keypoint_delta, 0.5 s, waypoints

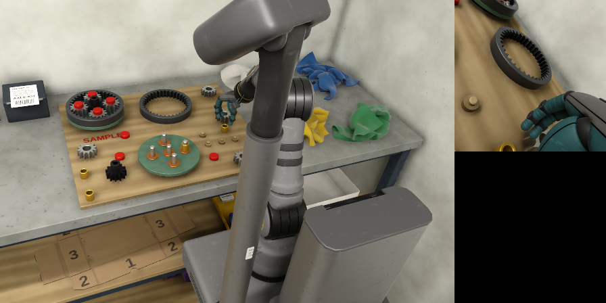R 68 751 1081, 1 100 0, -66 0 75, 36, tips 13 15 105, 20 63 105, 5 64 105. Base. Camera 814, 6 63 77, 100 -10 0

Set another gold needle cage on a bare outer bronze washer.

R500532500502500496496500502t500500500i500500500m500500500 B500500500
